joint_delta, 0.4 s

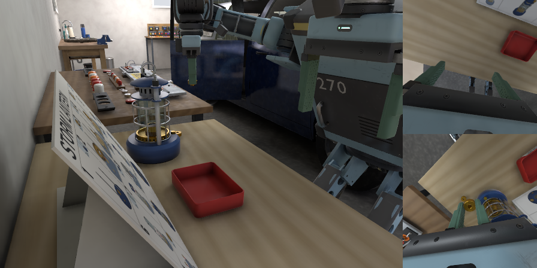R joints 141 58 -97 117 -74 95 -91, 438 -269 199, -1 0 -100, 49 87 0, 25. L joints 130 49 -78 107 -77 106 -119, 476 242 238, 0 0 -100, 0 -100 0, 110. Torso joints 372. Base. Camera 810 469 349, -44 -82 -36, -88 48 0

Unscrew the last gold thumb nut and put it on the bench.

R376514460533372402624475 B500500500
